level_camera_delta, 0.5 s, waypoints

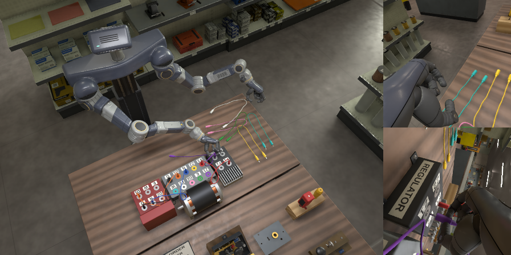R 58 1497 759, 23 50 -84, 96 1 27, 1, tips 18 34 106, 19 56 107, 7 45 63, -10 43 56, -22 42 51. L 298 1386 1054, -9 89 -44, -98 0 20, 14, tips 17 -26 107, 17 -68 108, 6 -43 74, -10 -40 66, -21 -39 59. Base. Camera 1587, -5 84 54, 100 5 0

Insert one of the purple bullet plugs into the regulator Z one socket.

R500504500500500500499t502520488i504481487m500500500r500500500l501499501 L500500500500500500501i501500500m500500500r500500500l500501499 B500500500
